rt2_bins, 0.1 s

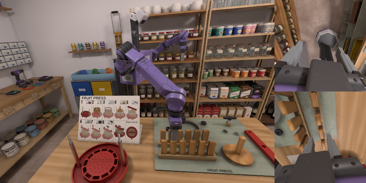R 525 -502 161, 0 1 -100, 39 -92 -1, 36. L 375 319 382, 0 0 -100, 22 -97 0, 94. Base. Camera 642 -1009 625, -48 78 -40, 87 49 -7

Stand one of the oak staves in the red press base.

0 128 128 128 128 128 128 157 128 128 128 128 128 128 0 128 128 128
